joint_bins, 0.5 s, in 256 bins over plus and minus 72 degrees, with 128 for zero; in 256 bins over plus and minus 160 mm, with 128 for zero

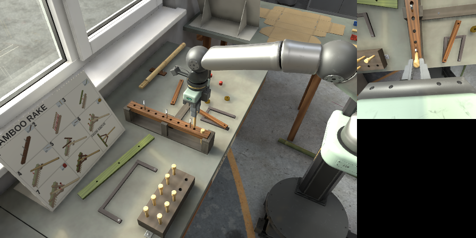R joints 41 47 -46 76 34 71 2, 279 -564 177, 0 -1 -100, -100 0 0, 14. Torso joints 476. Camera 932 -272 878, -61 -34 -72, -48 88 0

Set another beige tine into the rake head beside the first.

128 134 130 133 133 119 124 0 127
